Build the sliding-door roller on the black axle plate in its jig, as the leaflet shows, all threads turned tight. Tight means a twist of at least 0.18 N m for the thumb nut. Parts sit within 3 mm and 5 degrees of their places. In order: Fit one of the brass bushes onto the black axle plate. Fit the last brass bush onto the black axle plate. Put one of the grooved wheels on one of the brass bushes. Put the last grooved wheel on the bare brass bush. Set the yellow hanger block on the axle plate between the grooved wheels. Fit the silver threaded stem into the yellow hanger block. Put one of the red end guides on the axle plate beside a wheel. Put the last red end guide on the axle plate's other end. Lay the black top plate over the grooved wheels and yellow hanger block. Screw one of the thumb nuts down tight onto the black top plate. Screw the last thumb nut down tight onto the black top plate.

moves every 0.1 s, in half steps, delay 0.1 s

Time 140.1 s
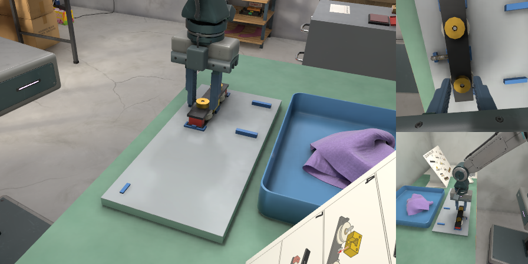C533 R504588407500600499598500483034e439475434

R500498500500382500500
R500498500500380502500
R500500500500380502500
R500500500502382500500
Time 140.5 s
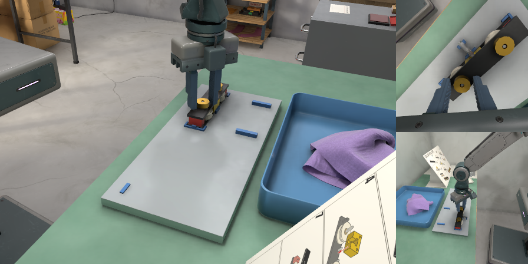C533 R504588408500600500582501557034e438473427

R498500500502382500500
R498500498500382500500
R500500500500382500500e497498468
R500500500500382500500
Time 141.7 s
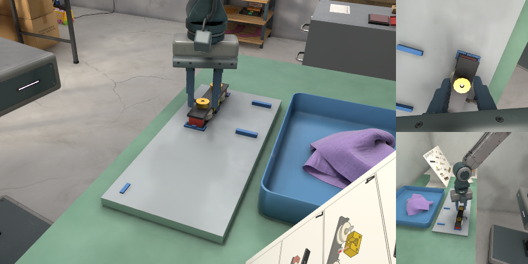C533 R504588408500600500401500487034e436473401

R500500500500382500500
R500500498500382500500e499512464
R500500498500384502500
R500500500500396500500
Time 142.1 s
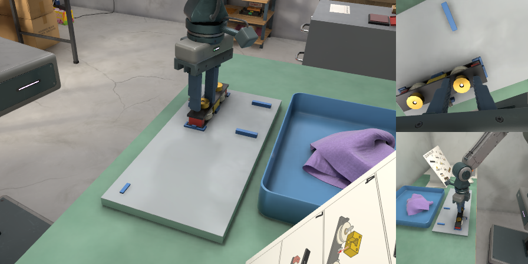C533 R504588408500600500456500410034e436476390

R500500500502418500500
R500500500502452500500
R500500500
hold
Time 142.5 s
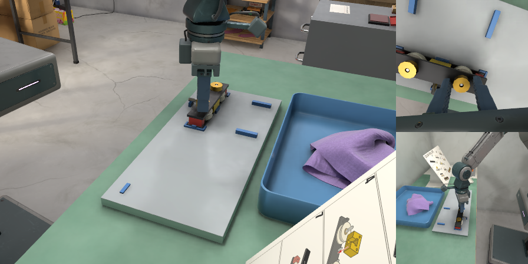C533 R504587408500600501505501400034e436478386

hold
R500500500500500500477
hold
hold
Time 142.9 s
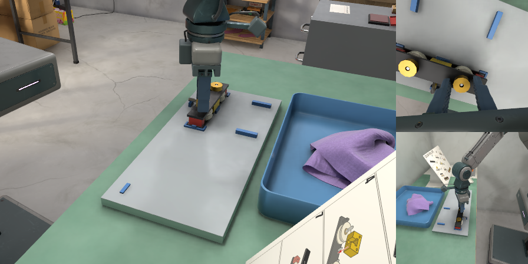C533 R504587408500600501506501400024e436478386

hold
R500500500500506500500
R500502500500532500500
R500502500500562500500
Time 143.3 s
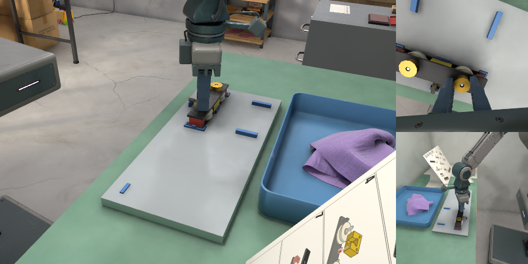C533 R504587408500600501504501400024e436478386

R500502500500590500500
R500502500500608502500
R498504500500618502500
R498504500500620500500
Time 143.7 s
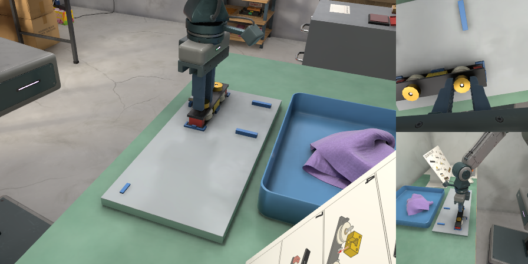C533 R504588408499600501437500422024e436475394

R498502500498618500500e504488548
R498502500500618502500
R500502500500620500500
R500502500500620500500
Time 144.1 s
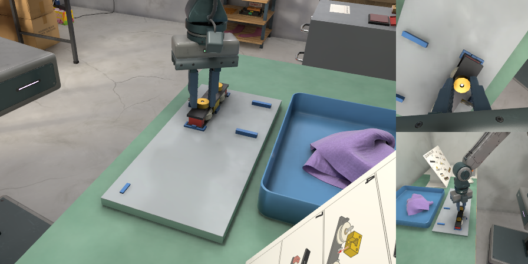C533 R504588408500600501400500500024e436472403

R500502500500618502500
R500502500500618502500
R498502500500618500500
R498502500500618500500e504500548
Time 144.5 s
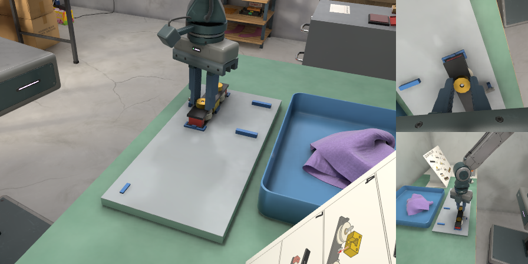C533 R504588408500600501429499570024e437472409

R500502500500620502500
R500502500500620502500
R500502500500618500500
R500502500500618500500
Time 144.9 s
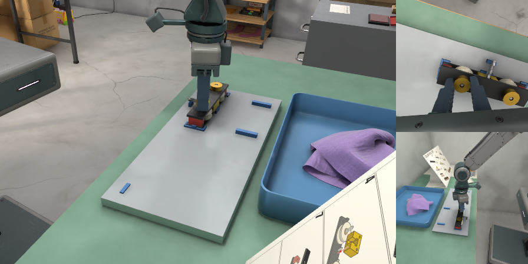C533 R504588407500600500509500600024e438472418

R500502500500618500500
R500502500500618500500
R500502500500618500500
R500502500500618500500
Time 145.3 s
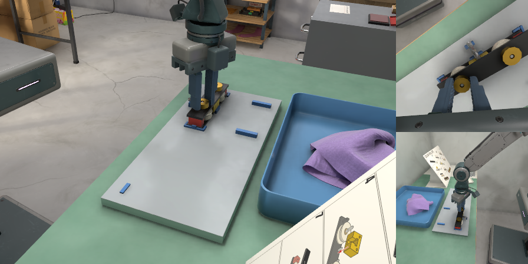C533 R504588407500600500588500547024e439474429

R500502500500620500500
R500502500500620500500e505520546
R500502500500618500500
R500502500500616500500
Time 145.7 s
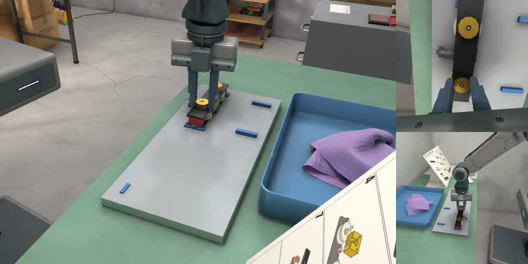C533 R504588407499600500592501461024e440478438

R500502500500608500500
R500502500500596500500
R500502500500574500500
R500502500500550500500
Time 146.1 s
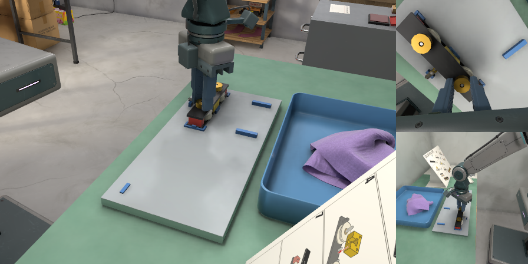C533 R504588407499600500541500409024e440481444

R500502498500528500500
hold
hold
R500502500500500500510
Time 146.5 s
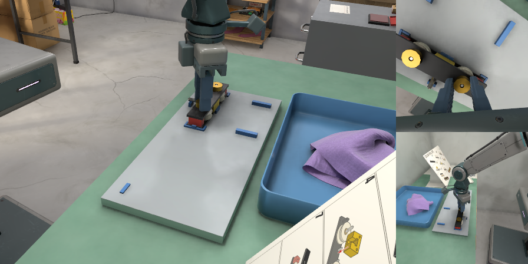C533 R504588407500600500525500403024e441482445

R500502500500500500508
hold
hold
R500498500
R500490500
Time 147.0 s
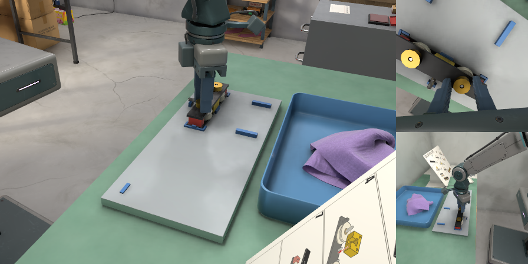C533 R504588407500600500525500403032e441482445

R500476500
R498460500
R498446498
R492432500e473472506
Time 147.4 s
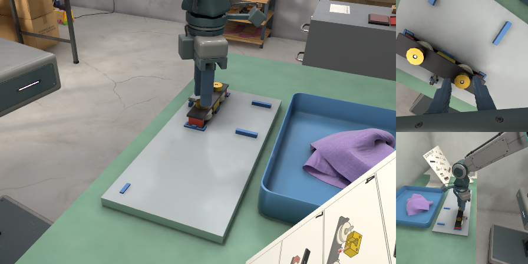C533 R504584407500600500525500403032e439480445

R486428501
R480436502
R478448501
R480466500
